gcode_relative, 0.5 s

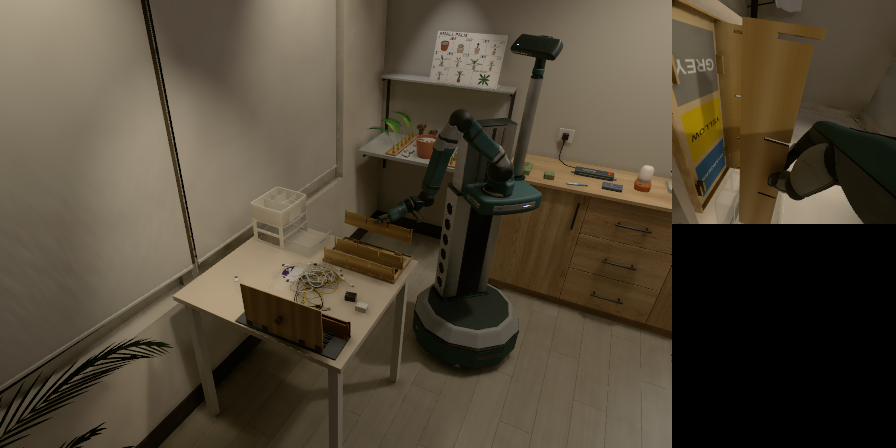R 80 -573 148, -47 -73 -49, 74 -63 23, 0, tips 18 38 124, 19 52 126, 7 45 63. Base. Camera 1733 -1137 1151, -84 19 -51, 22 97 0

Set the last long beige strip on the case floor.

G91 G1 X5.8 Y-0.4 Z-48.6 A1.0 B1.0 C1.1 S0.0
